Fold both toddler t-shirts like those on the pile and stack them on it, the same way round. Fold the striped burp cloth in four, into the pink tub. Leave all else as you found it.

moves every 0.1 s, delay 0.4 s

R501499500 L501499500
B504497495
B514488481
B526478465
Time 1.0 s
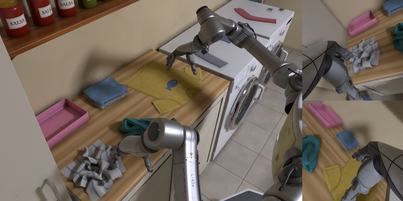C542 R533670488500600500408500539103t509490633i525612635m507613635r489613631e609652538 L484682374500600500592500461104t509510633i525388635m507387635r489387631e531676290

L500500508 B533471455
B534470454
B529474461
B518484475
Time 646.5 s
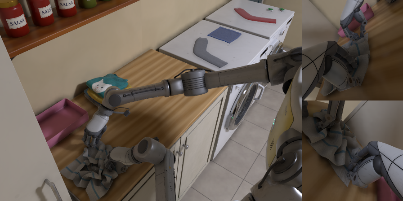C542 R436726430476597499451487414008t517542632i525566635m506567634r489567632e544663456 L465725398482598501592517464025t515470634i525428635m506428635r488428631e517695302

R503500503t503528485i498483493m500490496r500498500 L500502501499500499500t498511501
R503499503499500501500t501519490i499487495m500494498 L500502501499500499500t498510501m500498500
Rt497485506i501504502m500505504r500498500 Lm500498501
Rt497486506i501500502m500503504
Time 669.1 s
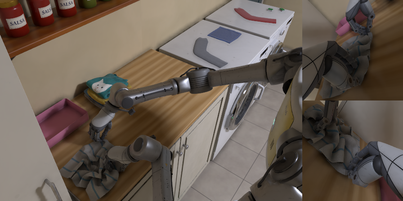C542 R442727436485599502431491428000t519548630i524562634m507563634r489563632e551670469 L464726399486599500592513463023t515469634i525430635m506429635r489434631e516694304

Rr500498500
Rm500499500
hold
Rt499496501
Rt499501500i500498500m500499500
Rt501513495i499492497m500495498
Rt503525488i498485493m499491496
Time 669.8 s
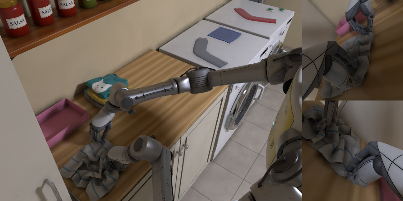C542 R442726436485599502431491428002t518544633i524561635m507564635r489558632e551670469 L464726399486599500592513463023t515469634i525430635m506429635r489434631e516694304

Rt504531484i497481491m499490496r500499500
Rt503530484
Rt503530484i498480491
Rt503529484i501478490m500493497r500499500
Rt502523488i501483493m500494498
Rt503526485i502481491m500494497
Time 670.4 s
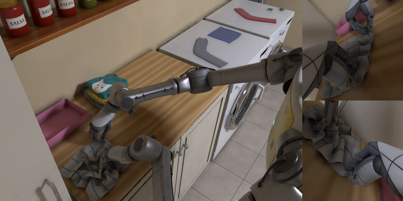C542 R442726436485599502431491428000t518546632i523561635m506560634r489558632e551670469 L464726399486599500592513463023t515469634i525430635m506429635r489434631e516694304

Rt502523488i503482492
R502500500t502525486i501479490m500494497r500499500
R502498500t502524486i501478490
R502496500t502524486m500497499
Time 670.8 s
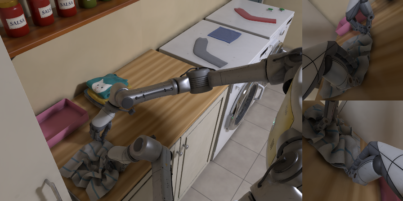C542 R442727436485599502431491428000t519551631i518560634m506557633r489557632e551670469 L464726399486599500592513463023t515469634i525430635m506429635r489434631e516694304

R502495500t502521488i492480491m500497499r500499500
R502493500t502520488r500499500
R502493500t502520488r500499500
R502493500t502521488i494477490r500499500
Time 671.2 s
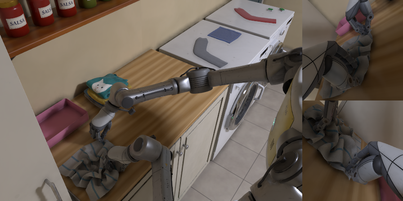C542 R442726436485599502431491428000t520556628i529559635m506552631r489556632e551670469 L464726399486599500592513463023t515469634i525430635m506429635r489434631e516694304

R501494500t502521488i494476489
R501494500t502521487i494476489r500501500
R502494500t501517490i494479491m500499500
R502494501t502509495i495485494m500501501
